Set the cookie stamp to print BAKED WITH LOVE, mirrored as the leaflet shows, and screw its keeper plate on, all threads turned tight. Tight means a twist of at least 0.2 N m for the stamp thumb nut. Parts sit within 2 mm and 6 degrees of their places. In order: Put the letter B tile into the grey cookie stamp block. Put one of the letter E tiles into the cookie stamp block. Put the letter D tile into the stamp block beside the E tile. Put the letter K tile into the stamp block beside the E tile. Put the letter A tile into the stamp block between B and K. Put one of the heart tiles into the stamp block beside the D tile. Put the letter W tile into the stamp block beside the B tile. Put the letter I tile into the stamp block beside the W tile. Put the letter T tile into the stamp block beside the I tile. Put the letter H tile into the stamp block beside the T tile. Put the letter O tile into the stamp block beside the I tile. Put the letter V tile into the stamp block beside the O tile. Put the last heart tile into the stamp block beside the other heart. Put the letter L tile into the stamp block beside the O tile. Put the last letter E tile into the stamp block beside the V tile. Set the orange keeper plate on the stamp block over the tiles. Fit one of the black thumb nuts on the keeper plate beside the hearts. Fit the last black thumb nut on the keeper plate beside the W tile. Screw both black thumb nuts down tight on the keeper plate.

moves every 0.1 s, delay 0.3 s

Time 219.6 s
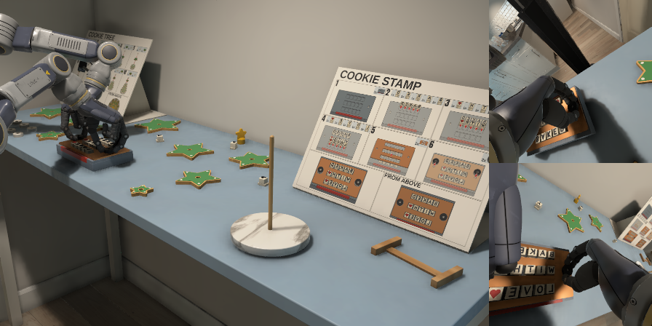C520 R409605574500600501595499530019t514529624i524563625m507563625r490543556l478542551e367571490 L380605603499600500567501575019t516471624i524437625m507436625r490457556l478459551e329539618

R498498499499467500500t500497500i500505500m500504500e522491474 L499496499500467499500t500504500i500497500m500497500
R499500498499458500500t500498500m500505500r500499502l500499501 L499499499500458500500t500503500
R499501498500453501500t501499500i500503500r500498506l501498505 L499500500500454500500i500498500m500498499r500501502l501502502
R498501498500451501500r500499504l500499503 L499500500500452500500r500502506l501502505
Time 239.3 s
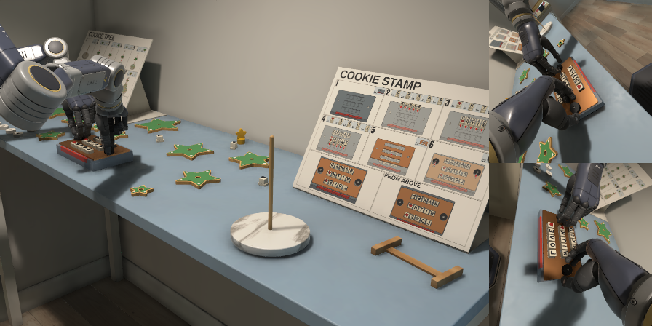C520 R408604574501600499461501592030t515524625i524569625m506569625r490540565l479539559e407546476 L381604603500600501420499559030t515476624i523431625m506431625r490459564l478461557e293570593

R499499501500452500500 L499500499501453500500
R499499501500454500500e513482549 L499500498501455500500
R499499501500455500500 L499500498501455500500
R499499500500455500500 L500500499500455500500
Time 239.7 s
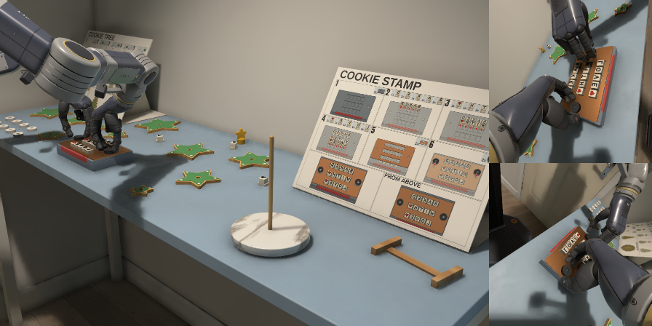C520 R409604574500600500408500539030t515524625i524569625m506569625r490540566l479539559e416539495 L381604603499600500401499487030t515476624i523431625m506431625r490460566l478461559e284573580

R499499500500453500500e501480548 L500500499500453500500
R499500500500453500500 L500500499501452500500
R500500500500460500500 L500500499501459500500
R499500499500470500500e495490525 L500499499500470501500
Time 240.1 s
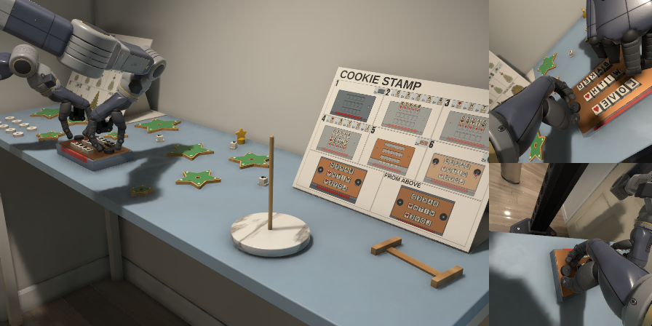C520 R408604574500600500404500471030t515524625i524569625m506569625r490540566l479539559e419531515 L380604603499600499432499427030t515476624i523431625m506431625r490460566l478461559e286573581

R499499499500483499500 L499499499500483501500
hold
hold
hold
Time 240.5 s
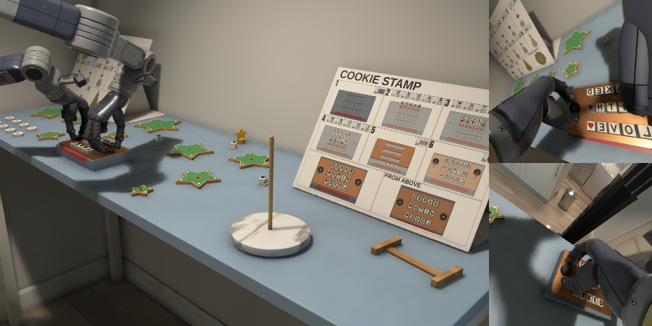C520 R409604575500600500427500431030t515524625i524569625m506569625r490540566l479539559e417527526 L381604603500600500472500404030t515476624i523431625m506431625r490460566l478461559e296571585

R499502500t500505499i500497500m501497500 L499502499t500495500i500504500m500504500
R499504500t500506499i500496500m501496500 L499504499i500505500m500505500
R499503499t500505500i500496500m500496500 L499504499t500495500i500505500m500505500
R498501499500502500500t500503500i500496500m500496500 L499502499500502500500t500498500i500505500m500505500
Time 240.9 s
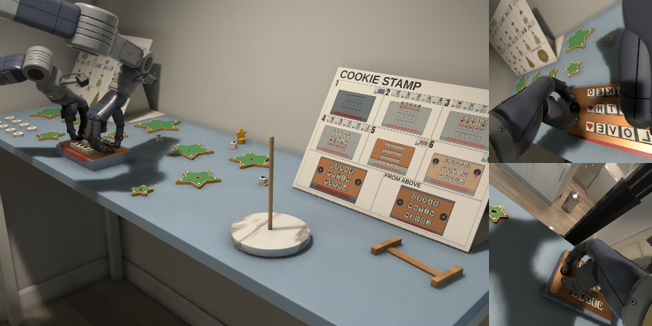C520 R409604574500600500428500431028t515525624i524568625m506568625r490540566l479539559e417527526 L381604603499600500472500404028t515475624i523432626m506432625r490460566l478461559e297571585

R498501499500510500500t500498500i500496500m500496500 L499501499500511500500t501500500i500506500m500500499
R499500499500520500500i500495500m500501500 L499501499500521500500t501496499i500502499m500502499
R499500499500532500500t501505499i500499500m500500499 L499501499500533500500t500491497i500503498m500503498r500499498l501500499
R500500500500541500500t502511498i499499499m500498499r500500498l500501498e505511467 L499501499500541500500t500487496i499505498m500505498r500500497l501500497
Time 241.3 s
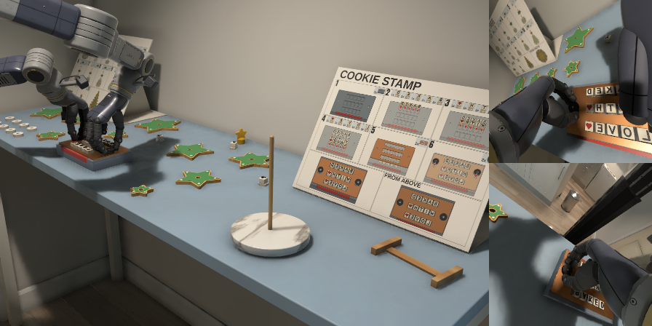C520 R408605574500600500424500436021t514528624i524564625m507564625r490540566l479539559e417528525 L381605603499600500466500406021t515473625i524437626m506436626r490460566l478461559e295572584

R499500500500545500500t502513498i499498499m500495499r500500497l501500497 L498501499500544500500t499488497r500500497
R499500500500544500500i499497499l501500497e501513457 L499500500500545499500r500500497l501500497
R498500500501543500500t502511497i499496498m499495498r500500497l501501497 L499501500500544499500m500505499r500500497
R498500499501544500500r500500497l501500498e494514454 L499501500500544500500r500500497l500499498
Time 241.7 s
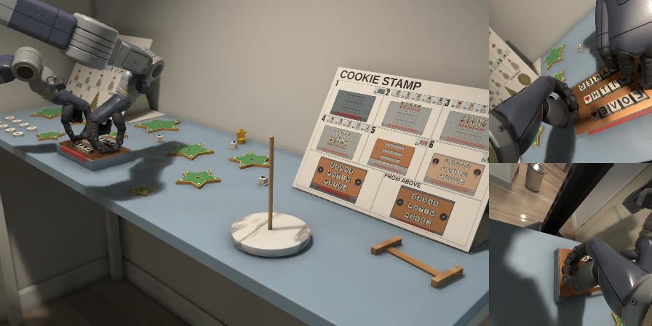C520 R409605574500600500402500478020t514529624i524563625m507564625r490540564l479539558e418531516 L381605603499600500427499432019t516471624i524437625m506436625r490460564l479461557e286573581

R499500500501546500500t503511497i499496499l500500498 L499501500500546500500
R499500500500548500500r500501497l500500498 L499501500499549500500t499489497r500499497l500500498
R499500500500549500500e482513456 L499501500499550500500i500504499l500499498
R499500500500549500500 L499501501499550500500
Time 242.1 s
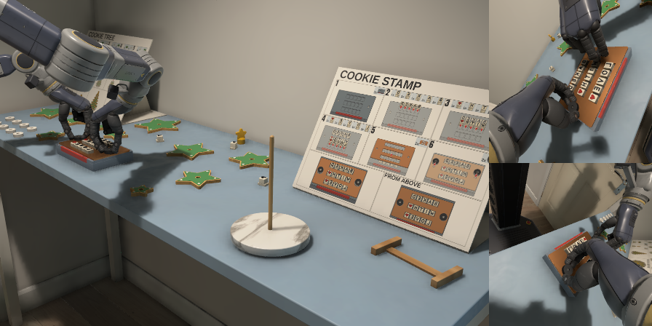C520 R409605574500600500414500551019t514530624i523563625m506563625r490540560l479539554e416539491 L381605603499600501400499501019t516471624i523438625m506437625r490460560l479460554e284573581

R499500500500546500500r500501498l500501498 L499500500499547500500r499499498l500499498
R499500500500543500500 L499500500500544500500
R498500500500542500500 L500500500500543500500
R498500500501542500500t502510497r499501499l500501499 L500500500499543500500t498488497r500498499
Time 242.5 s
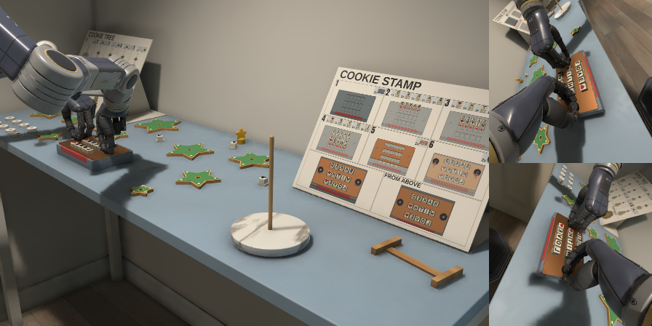C520 R409605574500600499469501595019t515530624i523563625m506563625r490541558l479540553e408544475 L380605603500600501426500567019t516471624i524438625m506437625r490459557l478459552e295570594

R499500500500543500500 L499500500499543500500
R499500500500544500500 L499500499500544500500
R499500500500544500500 L500500499500544500500
R499500500499543500500 L500500499500542500500
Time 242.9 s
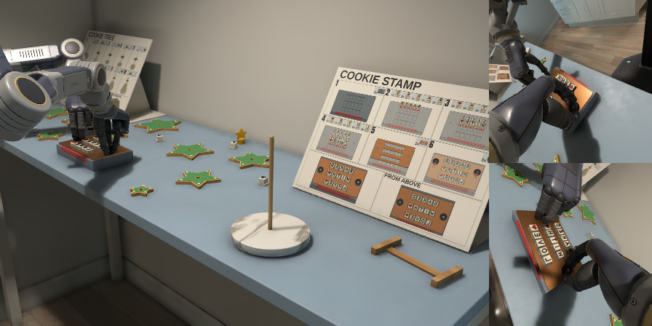C520 R408605574500600500532500595019t514530624i523563625m506563625r490542556l478541551e391557472 L381605603501600500481500598019t516472624i524438625m506438625r490457556l478459551e308561606

R500499500499538499500 L500500499500538500500
R500499500499532499500e460515535 L500500499500533500500
R499501499499527500500t503513497i500498499m500497499r500501499 L500500499500527500500
R498503497498521500500t503511498m501501501 L500500499500521500500t496489497
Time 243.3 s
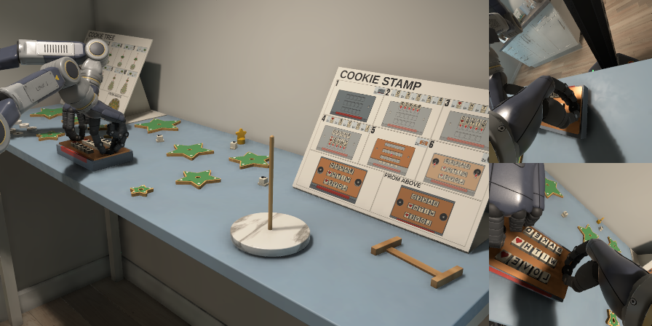C520 R409605575500600501581499558019t514528624i523562625m506562624r490542556l478541551e368570483 L380605603501600500541500591018t516471624i524438625m506437625r490457556l478459551e322551611

R498504498498512500500t502507499i500501501r500500501l501500501 L500500499501512501500
Rt502505499r500499502l501500502
Rm500499500r500499503l501499503 L500500499500501500500
hold
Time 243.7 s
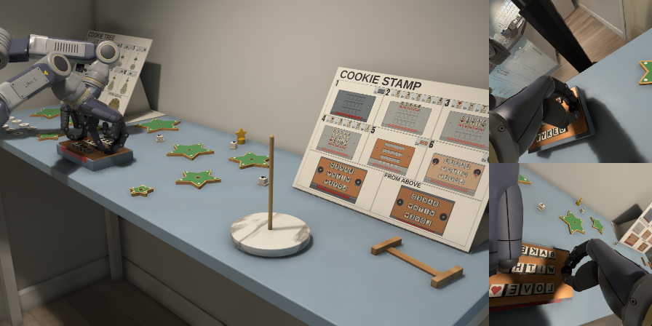C520 R408604575501600501595499531017t514530624i523561624m506562625r490543556l478541551e364572491 L380605603500600500566500575019t515471624i524438625m506437625r490457556l478459551e328546610

hold
R499502498t502504499i500500499 L500498498t498492498i499503499m500503499
R499500498499498501500t501502500i500500499 L500496498500499500500t499497500i500501500m500501500
R499499498499493501500t500499500i500501500m500501500 L500495499500493500500t500501500i500499500m500499500
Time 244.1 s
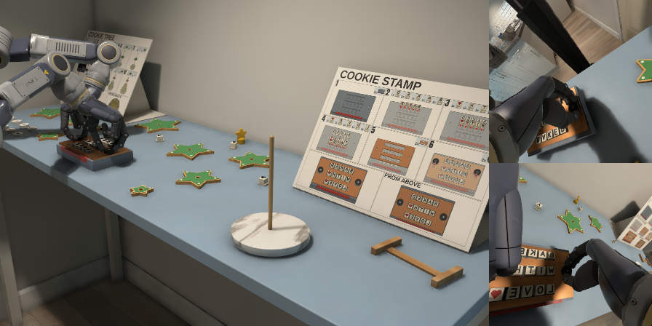C520 R408604575501600501595499530017t514530624i523561625m506562625r490542559l479540554e364572491 L380605603501600500567500574019t515471624i524438625m506437625r490457556l478459551e328546610

R499498498499486500500t500497500i500503501m500503500e489501496 L500495499500487500500t500502500i500498500m500498500
R499498499500480500500t500496500i500504501m500504500e497499489 L499496499501481500500t500504500i500497500m500497500
R499499499500476500500t500496500i500506500m500504500r500499501l500500501 L498498499501476500500i500497500m500496500
R499500498500467500500m500504500r500500502l500500502 L499500499500467500500i500496500r500501502l500501502e476516502
